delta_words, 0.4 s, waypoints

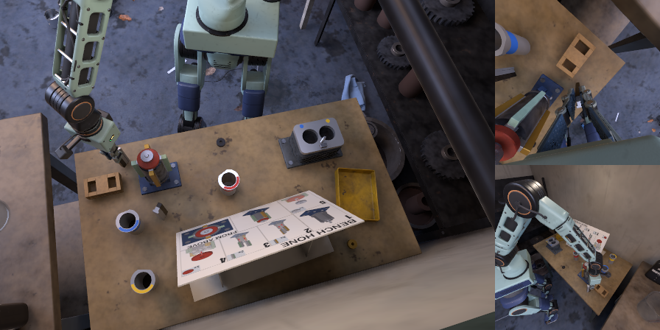R -313 866 340, -1 100 -1, -93 -1 38, 11. Base. Camera 1765, 7 94 35, 100 -7 0

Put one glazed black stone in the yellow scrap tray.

R right 19 up 159 away 2 close 11 B500500500
